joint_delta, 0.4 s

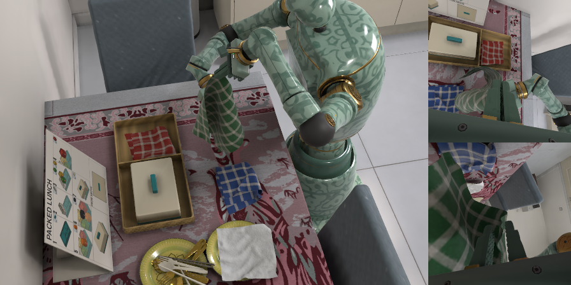R joints 61 22 -55 100 130 -75 -34, 417 74 204, -34 88 -34, -93 -36 0, 18. L joints 145 47 -89 118 -102 93 -137, 459 128 464, 53 -30 -79, -16 -95 25, 2. Torso joints 250. Base. Camera 675 1277 1629, -10 -61 -79, -98 19 -1

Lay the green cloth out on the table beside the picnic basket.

R501499500495507493496494 L500500500500500500499498 B500500500
